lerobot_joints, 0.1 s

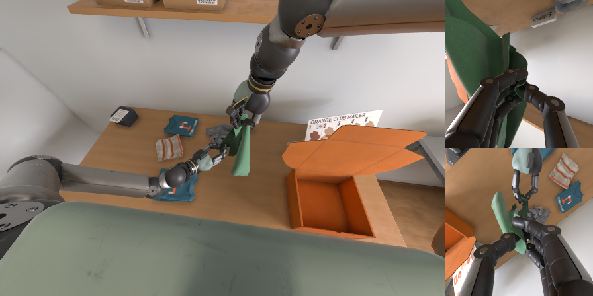R joints 123 23 -100 117 -68 20 131, 457 -7 1278, 12 18 -98, 53 82 22, 0, tips 0 -4 144, 23 -1 145, 0 10 150, -23 -1 145. L joints 42 56 -105 123 40 -17 -58, 473 56 1072, 74 -64 -22, 67 72 15, 0, tips 0 8 146, 23 5 144, 0 -7 149, -23 4 145. Torso joints 918. Base. Head 7 57. Camera 124 11 1631, 53 7 -84, 13 -99 0
{"right_j1.pos": 122.7, "right_j2.pos": 23.3, "right_j3.pos": -100.4, "right_j4.pos": 116.8, "right_j5.pos": -68.4, "right_j6.pos": 19.7, "right_j7.pos": 130.7, "right_grip.pos": 0, "right_thumb_x.pos": 0.0, "right_thumb_y.pos": -4.0, "right_thumb_z.pos": 143.8, "right_index_x.pos": 23.0, "right_index_y.pos": -0.7, "right_index_z.pos": 144.6, "right_middle_x.pos": 0.0, "right_middle_y.pos": 10.3, "right_middle_z.pos": 149.5, "right_ring_x.pos": -23.0, "right_ring_y.pos": -0.8, "right_ring_z.pos": 144.6, "left_j1.pos": 41.9, "left_j2.pos": 56.2, "left_j3.pos": -104.7, "left_j4.pos": 123.4, "left_j5.pos": 40.0, "left_j6.pos": -16.7, "left_j7.pos": -58.0, "left_grip.pos": 0, "left_thumb_x.pos": 0.0, "left_thumb_y.pos": 7.5, "left_thumb_z.pos": 145.7, "left_index_x.pos": 23.0, "left_index_y.pos": 4.6, "left_index_z.pos": 144.1, "left_middle_x.pos": 0.0, "left_middle_y.pos": -7.4, "left_middle_z.pos": 149.1, "left_ring_x.pos": -23.0, "left_ring_y.pos": 4.4, "left_ring_z.pos": 144.6, "t1.pos": 918.3, "forward.pos": 0.0, "left.pos": 0.0, "turn_left.pos": 0.0, "pan.pos": 7.4, "tilt.pos": 57.2}

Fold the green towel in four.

{"right_j1.pos": 123.9, "right_j2.pos": 22.9, "right_j3.pos": -101.8, "right_j4.pos": 117.3, "right_j5.pos": -67.6, "right_j6.pos": 19.8, "right_j7.pos": 123.0, "right_grip.pos": 0, "right_thumb_x.pos": 0.0, "right_thumb_y.pos": 3.5, "right_thumb_z.pos": 139.7, "right_index_x.pos": 23.0, "right_index_y.pos": -1.0, "right_index_z.pos": 144.5, "right_middle_x.pos": 0.0, "right_middle_y.pos": -2.0, "right_middle_z.pos": 144.2, "right_ring_x.pos": -23.0, "right_ring_y.pos": -1.1, "right_ring_z.pos": 144.4, "left_j1.pos": 45.0, "left_j2.pos": 60.3, "left_j3.pos": -104.8, "left_j4.pos": 124.8, "left_j5.pos": 33.5, "left_j6.pos": -14.7, "left_j7.pos": -51.8, "left_grip.pos": 0, "left_thumb_x.pos": 0.0, "left_thumb_y.pos": -4.1, "left_thumb_z.pos": 139.6, "left_index_x.pos": 23.0, "left_index_y.pos": 4.0, "left_index_z.pos": 143.8, "left_middle_x.pos": 0.0, "left_middle_y.pos": 4.9, "left_middle_z.pos": 144.1, "left_ring_x.pos": -23.0, "left_ring_y.pos": 4.6, "left_ring_z.pos": 143.8, "t1.pos": 918.4, "forward.pos": 0.0, "left.pos": -0.1, "turn_left.pos": 0.0, "pan.pos": 7.5, "tilt.pos": 57.2}
